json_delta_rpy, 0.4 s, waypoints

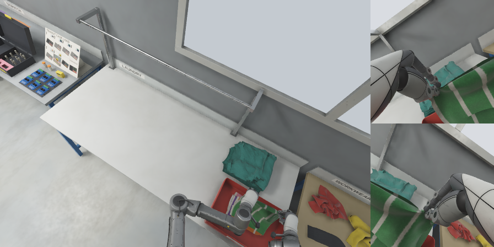R 681 -131 266, 43 10 -90, 90 -2 43, 0, tips 17 42 134, 26 54 136, 2 53 134, -11 50 131. L 685 56 265, 43 -11 -90, -90 2 -43, 0, tips 17 -42 135, 26 -55 136, 2 -54 135, -11 -49 131. Base. Camera 189 380 1461, 51 18 -84, 49 -86 11

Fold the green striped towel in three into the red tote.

{"right": {"position": {"x": 27.5, "y": 0.0, "z": -26.0}, "rotation": {"roll": -0.1, "pitch": 3.1, "yaw": 0.0}, "thumb": {"thumb_x": 6.0, "thumb_y": 42.0, "thumb_z": -24.0}, "index": {"index_x": -7.9, "index_y": -24.9, "index_z": -13.3}, "middle": {"middle_x": 3.3, "middle_y": -10.9, "middle_z": -6.6}, "ring": {"ring_x": 0.2, "ring_y": 1.4, "ring_z": 0.5}}, "left": {"position": {"x": 27.4, "y": 0.1, "z": -25.5}, "rotation": {"roll": 0.1, "pitch": 3.5, "yaw": 0.1}, "thumb": {"thumb_x": 5.8, "thumb_y": -43.9, "thumb_z": -24.7}, "index": {"index_x": -8.3, "index_y": 26.5, "index_z": -14.2}, "middle": {"middle_x": 3.5, "middle_y": 12.4, "middle_z": -7.4}, "ring": {"ring_x": 0.2, "ring_y": -1.6, "ring_z": 0.6}}}
